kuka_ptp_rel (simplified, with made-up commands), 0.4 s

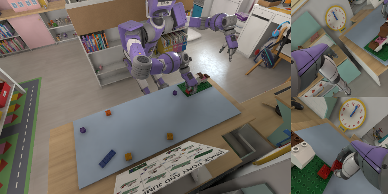R joints 127 35 -107 124 46 -83 104, 493 -67 71, 1 0 -100, 99 -12 1, 26, tips 14 26 124, 24 67 125, 6 67 125, -10 42 56. L joints 65 69 -15 115 77 -77 5, 500 311 161, 0 0 -100, -90 43 0, 71, tips 15 12 123, 15 -104 124, 6 -44 74, -10 -41 66. Torso joints 325. Base. Camera 789 -665 753, -51 38 -77, 65 76 -5

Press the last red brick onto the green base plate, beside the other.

R: PTP_REL {A1 -3.72, A2 -9.67, A3 0.93, A4 6.16, A5 1.00, A6 -13.93, A7 17.81}
R: GRIP(10.7)
L: PTP_REL {A1 -0.30, A2 -0.09, A3 -0.15, A4 0.01, A5 -0.25, A6 0.23, A7 0.01}
L: GRIP(71.2)
SET_torso({t1 2.3})
